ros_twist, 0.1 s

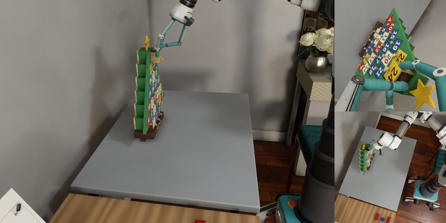R 676 -98 337, 48 0 -88, 88 -4 48, 44, tips 0 30 179, 25 11 202, -25 13 201. Camera 515 976 653, 12 -88 -47, -99 -12 -5

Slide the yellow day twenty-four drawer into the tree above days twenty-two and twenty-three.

twist: {linear: {x: 0.017, y: 0.005, z: 0.010}, angular: {x: 0.00, y: 0.00, z: 0.00}}
gripper: {position: 0.029}
thumb: {thumb_x: 0.000, thumb_y: 0.000, thumb_z: 0.000}
index: {index_x: 0.000, index_y: 0.000, index_z: 0.000}
middle: {middle_x: 0.000, middle_y: 0.000, middle_z: 0.000}
